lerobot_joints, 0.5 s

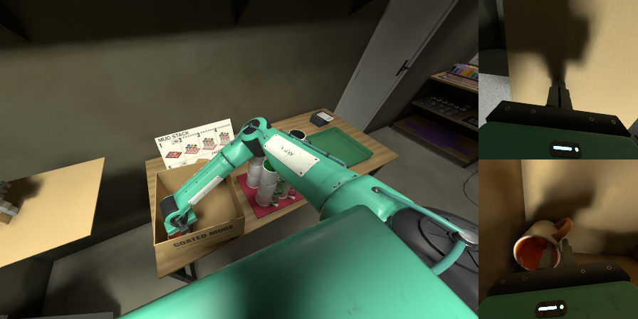R joints 78 0 -120 92 -106 61 88, 428 93 84, 0 1 -100, 20 -98 -1, 17. L joints 89 74 -90 95 90 -90 23, 557 514 358, -1 0 -100, 2 -100 0, 2. Torso joints 814. Base. Head -22 48. Camera 129 -26 803, 62 -25 -74, -37 -93 0
{"right_j1.pos": 77.5, "right_j2.pos": -0.3, "right_j3.pos": -120.2, "right_j4.pos": 91.8, "right_j5.pos": -105.6, "right_j6.pos": 60.5, "right_j7.pos": 88.0, "right_grip.pos": 16, "left_j1.pos": 89.3, "left_j2.pos": 73.6, "left_j3.pos": -89.9, "left_j4.pos": 95.1, "left_j5.pos": 89.8, "left_j6.pos": -89.7, "left_j7.pos": 22.9, "left_grip.pos": 2, "t1.pos": 814.4, "forward.pos": 0.0, "left.pos": 0.0, "turn_left.pos": 0.0, "pan.pos": -22.0, "tilt.pos": 48.0}

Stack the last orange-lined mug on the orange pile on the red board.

{"right_j1.pos": 77.9, "right_j2.pos": 0.1, "right_j3.pos": -120.0, "right_j4.pos": 92.6, "right_j5.pos": -105.7, "right_j6.pos": 60.5, "right_j7.pos": 88.3, "right_grip.pos": 0, "left_j1.pos": 89.3, "left_j2.pos": 73.6, "left_j3.pos": -89.9, "left_j4.pos": 95.1, "left_j5.pos": 89.9, "left_j6.pos": -89.7, "left_j7.pos": 22.9, "left_grip.pos": 0, "t1.pos": 814.5, "forward.pos": 0.0, "left.pos": 0.1, "turn_left.pos": 0.0, "pan.pos": -22.0, "tilt.pos": 48.0}
